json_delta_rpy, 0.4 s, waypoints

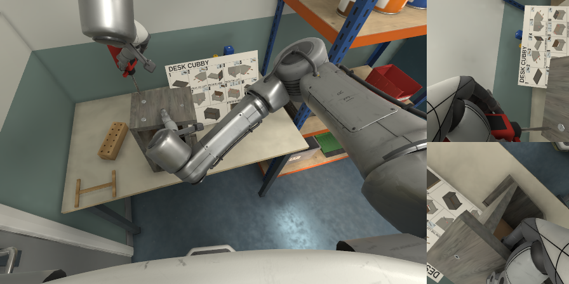R 566 112 1090, 96 26 0, 0 0 -100, 11, tips 16 35 134, 26 62 137, 6 62 136, -12 62 132. L 624 179 1254, 26 52 -81, -91 41 -3, 35, tips 14 -24 133, 23 -76 136, 5 -76 135, -12 -75 131. Base. Head -5 56. Camera 129 -6 1573, 55 -5 -83, -9 -100 0

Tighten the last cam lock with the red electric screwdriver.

{"right": {"position": {"x": -0.6, "y": 1.2, "z": 0.3}, "rotation": {"roll": -0.1, "pitch": -0.4, "yaw": 0.2}, "grip": 0.00, "thumb": {"thumb_x": 10.0, "thumb_y": 55.1, "thumb_z": -36.5}, "index": {"index_x": -9.0, "index_y": -39.1, "index_z": -23.5}, "middle": {"middle_x": -0.2, "middle_y": -16.3, "middle_z": -8.6}, "ring": {"ring_x": 0.2, "ring_y": -8.1, "ring_z": -3.0}}, "left": {"position": {"x": 30.3, "y": 36.8, "z": 34.0}, "rotation": {"roll": 0.0, "pitch": 0.6, "yaw": 7.7}, "grip": 0.20, "thumb": {"thumb_x": 6.0, "thumb_y": -49.0, "thumb_z": -22.5}, "index": {"index_x": -1.5, "index_y": 31.1, "index_z": -11.0}, "middle": {"middle_x": 0.0, "middle_y": 14.0, "middle_z": -5.0}, "ring": {"ring_x": 1.0, "ring_y": 8.0, "ring_z": -2.0}}, "base": {"forward": -0.2, "left": 0.1, "turn_left": 0.0}}
